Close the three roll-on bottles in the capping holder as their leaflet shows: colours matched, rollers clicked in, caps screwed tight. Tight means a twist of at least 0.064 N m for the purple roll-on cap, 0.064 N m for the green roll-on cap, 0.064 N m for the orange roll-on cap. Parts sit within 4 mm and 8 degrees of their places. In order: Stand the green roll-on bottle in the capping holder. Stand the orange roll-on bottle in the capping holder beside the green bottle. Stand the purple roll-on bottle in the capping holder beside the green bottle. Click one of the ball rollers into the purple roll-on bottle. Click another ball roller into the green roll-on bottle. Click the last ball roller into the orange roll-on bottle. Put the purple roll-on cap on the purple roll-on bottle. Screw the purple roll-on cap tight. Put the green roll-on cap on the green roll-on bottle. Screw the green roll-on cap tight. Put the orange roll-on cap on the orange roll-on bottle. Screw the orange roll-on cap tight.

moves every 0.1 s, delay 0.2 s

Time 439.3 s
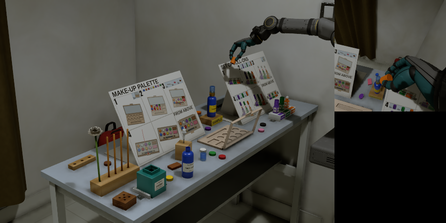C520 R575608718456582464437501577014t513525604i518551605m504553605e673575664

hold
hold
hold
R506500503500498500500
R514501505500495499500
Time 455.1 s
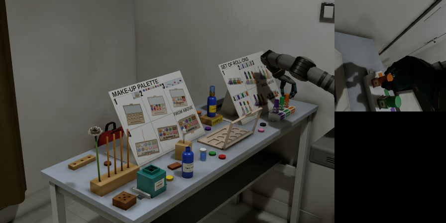C520 R649663754500600500599500484018t511522605i520551606m503553605e640610679

Rt501499500
Ri499501500
hold
hold
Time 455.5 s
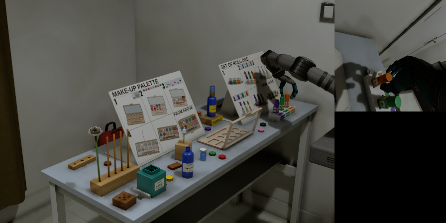C520 R649664754500600500599500484029t512518605i518560606m503560605e640610679

R500500500500494500500
R500500500500486500500
R500500500500473500500
R501499501500460500500
R501499501500447500500
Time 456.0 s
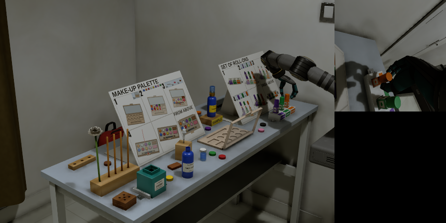C520 R649664754500600500600500492029t512518605i518560606m503560605e640610678

R501499500500435500500
R500500500500428500500
R500500499500424500500
R500501499501422500500
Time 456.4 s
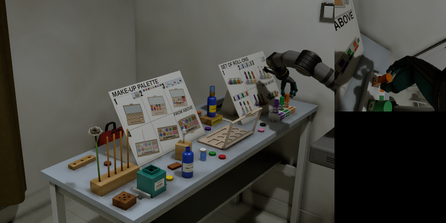C520 R649663754500600499583501556029t512518605i518560606m503560605e642597663

R500502499500422500500
R500502499501431500500
R500500500501444501500
R499497500502455501500
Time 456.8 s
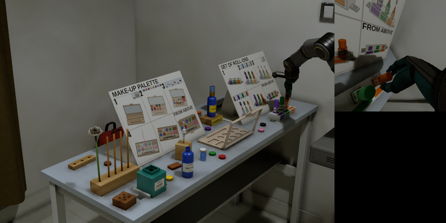C520 R649664754501600498523502597029t512518605i518560606m503560605e656583659

R499496501501461501500
R500496501501462501500
R501496501501461501500
R500496502501459501500
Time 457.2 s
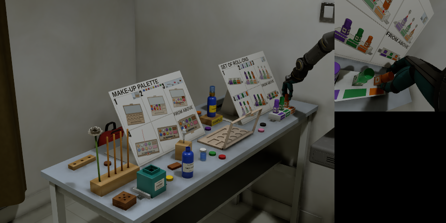C520 R649665754501600499472501596029t512518605i518560606m503560605e677574667

R499496502500457502500
R498497502500448502500e508508526
R498498502500438502500
R498498502500428502500
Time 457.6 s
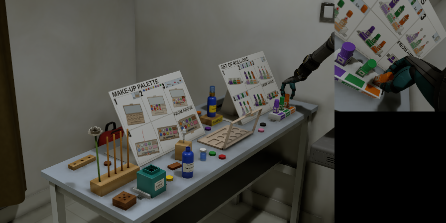C520 R650664754502600500433501574029t512518605i518560606m503560605e686574672

R499499502500424502500
R501499501499422501500
R502500500499423501500
R502500500498428500500
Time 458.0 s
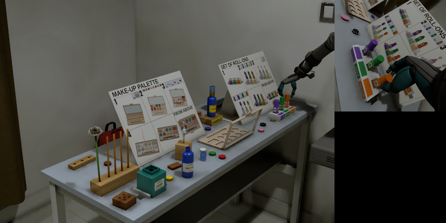C520 R649663754500600502400500497029t512518605i518560606m503560605e687582689

R501500500498435500500
R501500500499448500500
R501500500499460500500t501503500i500497500m500498500
R500500500500475500500t501506500i500494500m500495500
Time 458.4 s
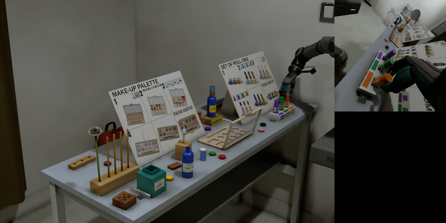C520 R649663754499600500429500430029t512518605i518560606m503560605e684594702

R500500500t500506500i500494500m500495500
R500500500500495500500t500505500i500494500m500494500
Rt500505500i500494500m500494500
Rt500500499i500499500m500494500
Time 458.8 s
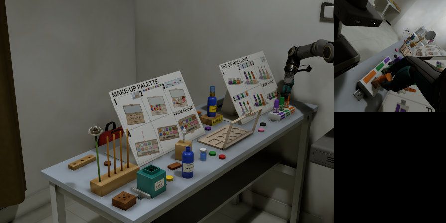C520 R649663754499600500446500416018t513523605i518554606m503554605e682599705

Rm500494499
Rt500508498i499494498m500498499
Rt501516496i499489497m500498498
Rt501518495i499489496m501498498
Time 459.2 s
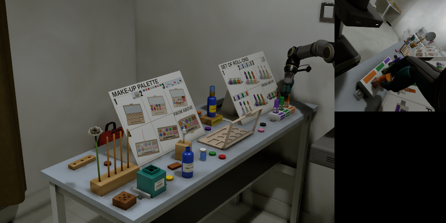C520 R649663754499600500446500416016t513523604i518552606m503550606e682599705

Rt501516496m501496498
R500500500500506500500i500489496
R500500500500515500500
R500500500500529500500t502516495m500495498
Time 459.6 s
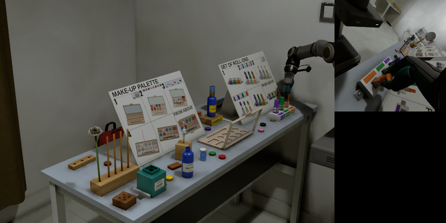C520 R649663754499600500446500416014t512525605i517551605m504551605e682599705

R500500500500541500500i499489496
R500500500500553500500t503517495
R500500500500562500500i498488496
R500500500500568500500t503518494m500494498
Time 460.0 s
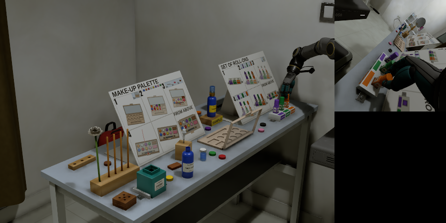C520 R649664754499600500423500436013t512525605i519551605m503551605e684594702

R501500500500570500500t504520493i499486495
R501500500500571500500
R501500500500571500500m501494497
R501500500500567500500
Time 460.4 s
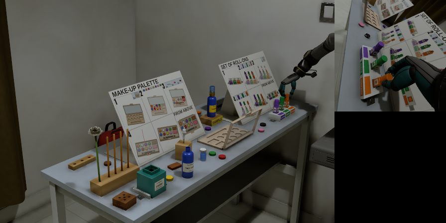C520 R649664754500600500400500504013t512525605i518551606m503551605e687582690

R501501500500562500500
R501501500500556500500
R501501500501549500500
R500501500501543500500
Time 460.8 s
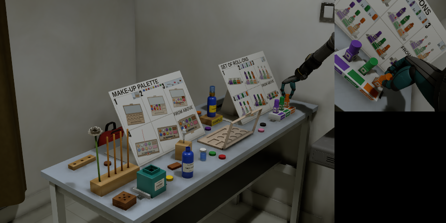C520 R649664754500600499429501570013t512525605i519551606m504551605e687575676

R499501501501539500500
R498501501500539499500
R499501501500542499500
R499501502500547498500
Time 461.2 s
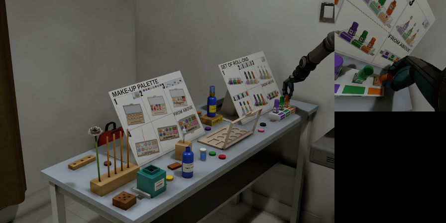C520 R649664754499600499475501597013t512525605i519551606m504551605e680574667

R500500502501553497500
R500499502501561497500
R499499501501566497500
R499500500501570498500
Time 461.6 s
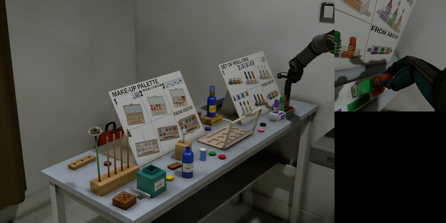C520 R650664754499600499530502595013t512525605i519551606m504551605e660580661

R498500500500567498500
R499501500500563498500t505520493
R499501500499555499500
R499501499499547499500
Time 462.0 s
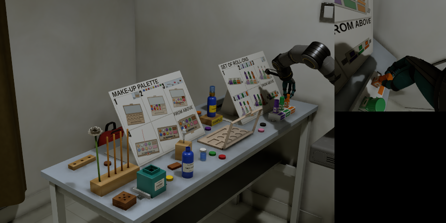C520 R649664754499600500586500550013t513525605i519551606m504551605e644596665

R500501499499538499500
R500500500500532499500
R500500500500526500500
R500500500500522500500
